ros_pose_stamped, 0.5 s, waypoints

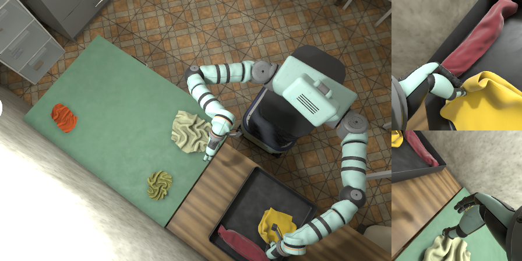R 601 -206 134, 0 0 -100, 100 9 0, 51, tips 13 7 105, 18 71 105, 3 71 105. L 781 228 18, -21 0 -98, -98 0 21, 0, tips 13 -27 105, 18 -38 104, 3 -39 105. Base. Camera 785 -148 1245, -20 -15 -97, -57 82 -1
right_pose: {position: {x: 0.6006, y: -0.2060, z: 0.1336}, orientation: {x: 0.673, y: 0.740, z: 0.000, w: 0.001}}
right_gripper: {position: 0.0509}
right_thumb: {thumb_x: 0.0126, thumb_y: 0.0074, thumb_z: 0.1046}
right_index: {index_x: 0.0175, index_y: 0.0707, index_z: 0.1054}
right_middle: {middle_x: 0.0034, middle_y: 0.0711, middle_z: 0.1052}
left_pose: {position: {x: 0.7809, y: 0.2284, z: 0.0179}, orientation: {x: 0.702, y: -0.704, z: -0.073, w: 0.075}}
left_gripper: {position: 0.0000}
left_thumb: {thumb_x: 0.0130, thumb_y: -0.0270, thumb_z: 0.1053}
left_index: {index_x: 0.0178, index_y: -0.0384, index_z: 0.1042}
left_middle: {middle_x: 0.0032, middle_y: -0.0386, middle_z: 0.1047}
base: {forward: 0.0000, left: 0.0000, turn_left: 0.000}

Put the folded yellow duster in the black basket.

right_pose: {position: {x: 0.6007, y: -0.2058, z: 0.1335}, orientation: {x: 0.672, y: 0.741, z: -0.001, w: 0.001}}
right_gripper: {position: 0.0515}
right_thumb: {thumb_x: 0.0126, thumb_y: 0.0070, thumb_z: 0.1048}
right_index: {index_x: 0.0178, index_y: 0.0715, index_z: 0.1055}
right_middle: {middle_x: 0.0037, middle_y: 0.0705, middle_z: 0.1052}
left_pose: {position: {x: 0.7844, y: 0.2279, z: 0.0099}, orientation: {x: 0.704, y: -0.706, z: -0.051, w: 0.057}}
left_thumb: {thumb_x: 0.0181, thumb_y: -0.0656, thumb_z: 0.0852}
left_index: {index_x: 0.0135, index_y: -0.0167, index_z: 0.0903}
left_middle: {middle_x: 0.0042, middle_y: -0.0285, middle_z: 0.0977}
base: {forward: 0.0002, left: 0.0003, turn_left: 0.000}
